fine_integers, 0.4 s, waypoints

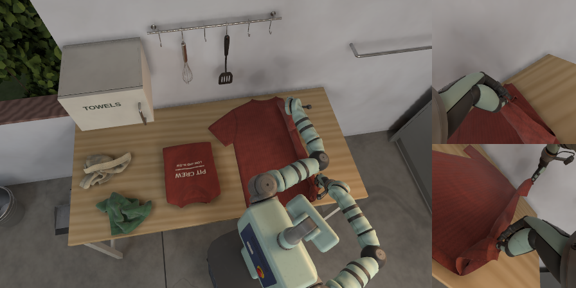R 417 206 895, 0 0 -100, 23 97 0, 0, tips 14 37 103, 17 48 105, 3 44 104. L 486 626 976, 30 -6 -95, -19 -98 1, 0, tips 9 -43 100, 17 -44 104, 1 -50 106. Base. Camera -259 -79 2335, 18 43 -89, 92 -38 0
41676,20608,89485,-3654,-31181,62,0,1370,3707,10278,1746,4819,10512,289,4432,10350,48556,62570,97569,30553,-2934,4764,0,856,-4256,10024,1734,-4423,10386,136,-4997,10581,0,0,0

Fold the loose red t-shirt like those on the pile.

41749,20588,89524,-3661,-31194,67,0,1775,6706,8377,1634,2452,9288,379,3730,9929,48627,62553,97559,30554,-2940,4777,0,1710,-6629,8508,1661,-2653,9352,380,-3603,9878,-223,4,0
